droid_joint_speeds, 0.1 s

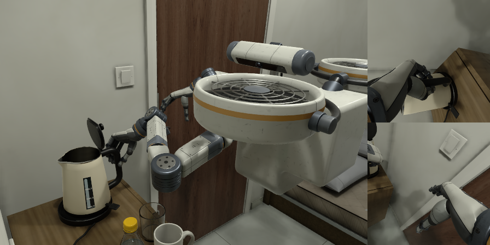R joints 98 11 -75 106 -118 77 -113, 408 144 1044, 9 20 -97, 83 52 19, 96, tips 15 -12 123, 21 106 124, 4 106 125, -13 107 122, -28 104 102. L joints -44 74 55 134 42 -92 23, 336 450 946, -11 54 -83, -98 -19 1, 14, tips 16 -31 124, 21 -63 125, 4 -57 125, -12 -55 122, -27 -60 110. Torso joints 503. Camera -504 819 1448, 73 -58 -36, -62 -79 2

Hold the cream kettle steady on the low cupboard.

[0.00, 0.00, 0.00, 0.00, 0.00, 0.00, 0.00, 0.00, 0.000, 0.000, 0.000, 0.000, 0.000, 0.000, 0.000, 0.000, 0.000, 0.000, 0.000, 0.000, 0.000, 0.000, 0.000, 0.00, 0.00, 0.00, 0.00, 0.00, 0.00, 0.00, 0.88, -0.001, 0.081, 0.020, -0.002, -0.052, 0.011, -0.002, -0.032, 0.011, 0.000, -0.011, 0.000, 0.000, -0.019, 0.000, 0.000]
